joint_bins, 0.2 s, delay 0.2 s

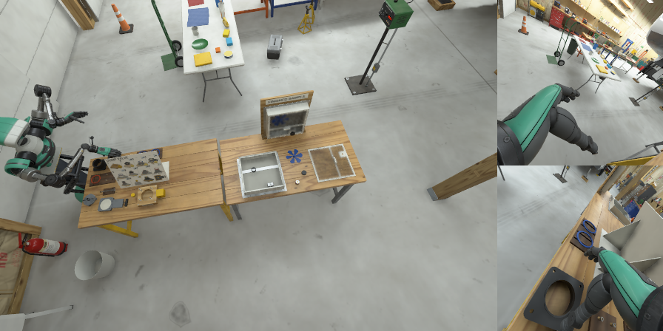R joints 90 29 -82 90 50 -76 63, 609 -50 96, 0 0 -100, 100 0 0, 96, tips 15 -27 114, 21 121 114, 4 121 115, -13 122 112, -28 116 93. L joints 155 47 -122 139 -112 106 14, 458 219 318, 89 0 -45, 5 -99 10, 96, tips 15 12 123, 21 -106 124, 4 -106 125, -13 -107 122, -28 -104 102. Torso joints 235. Base. Camera 1807 -1177 1757, 0 45 -89, 99 -12 -7

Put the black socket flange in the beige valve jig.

126 129 127 134 125 127 132 255 128 128 128 128 128 128 128 128 128 128 128 128 128 128 128 128 128 128 128 128 128 128 255 128 128 128 128 128 128 128 128 128 128 128 128 128 128 128 128 128 128 128
